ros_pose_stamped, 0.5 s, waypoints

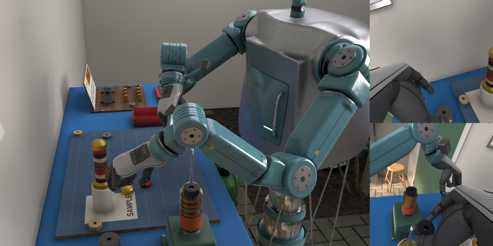R 440 119 231, -25 34 -91, 81 59 0, 18, tips 15 21 124, 16 64 125, 7 45 63. L 605 203 187, 0 -42 -91, -100 -1 0, 31, tips 15 -15 124, 16 -78 125, 6 -43 74. Base. Camera 784 953 696, -35 -84 -42, -93 38 1
right_pose: {position: {x: 0.4401, y: 0.1186, z: 0.2313}, orientation: {x: -0.442, y: -0.871, z: -0.098, w: 0.192}}
right_gripper: {position: 0.0184}
right_thumb: {thumb_x: 0.0150, thumb_y: 0.0208, thumb_z: 0.1243}
right_index: {index_x: 0.0157, index_y: 0.0636, index_z: 0.1251}
right_middle: {middle_x: 0.0065, middle_y: 0.0449, middle_z: 0.0635}
left_pose: {position: {x: 0.6047, y: 0.2027, z: 0.1872}, orientation: {x: 0.692, y: -0.688, z: 0.153, w: 0.153}}
left_gripper: {position: 0.0312}
left_thumb: {thumb_x: 0.0152, thumb_y: -0.0147, thumb_z: 0.1240}
left_index: {index_x: 0.0156, index_y: -0.0783, index_z: 0.1248}
left_middle: {middle_x: 0.0061, middle_y: -0.0435, middle_z: 0.0742}
base: {forward: 0.0000, left: 0.0000, turn_left: 0.000}

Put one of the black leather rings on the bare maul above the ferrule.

right_pose: {position: {x: 0.4290, y: 0.1406, z: 0.2267}, orientation: {x: -0.442, y: -0.870, z: -0.098, w: 0.192}}
right_gripper: {position: 0.0032}
right_thumb: {thumb_x: 0.0162, thumb_y: 0.0278, thumb_z: 0.1233}
right_index: {index_x: 0.0165, index_y: 0.0576, index_z: 0.1235}
right_middle: {middle_x: 0.0065, middle_y: 0.0444, middle_z: 0.0638}
left_pose: {position: {x: 0.6048, y: 0.2029, z: 0.1871}, orientation: {x: 0.692, y: -0.688, z: 0.153, w: 0.153}}
left_gripper: {position: 0.0313}
left_thumb: {thumb_x: 0.0153, thumb_y: -0.0146, thumb_z: 0.1240}
left_index: {index_x: 0.0157, index_y: -0.0784, index_z: 0.1248}
left_middle: {middle_x: 0.0061, middle_y: -0.0428, middle_z: 0.0742}
